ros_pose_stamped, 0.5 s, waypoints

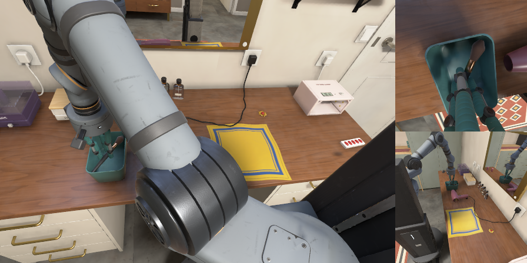R 385 -420 69, 0 0 -100, -86 -50 0, 21. Base. Camera 221 10 645, -20 -64 -74, -98 18 11
pose: {position: {x: 0.3849, y: -0.4197, z: 0.0689}, orientation: {x: 0.867, y: -0.499, z: 0.000, w: 0.002}}
gripper: {position: 0.0211}
base: {forward: 0.0000, left: 0.0000, turn_left: 0.000}

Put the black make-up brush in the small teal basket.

pose: {position: {x: 0.3853, y: -0.4196, z: 0.0277}, orientation: {x: 0.865, y: -0.502, z: 0.006, w: 0.002}}
gripper: {position: 0.0003}
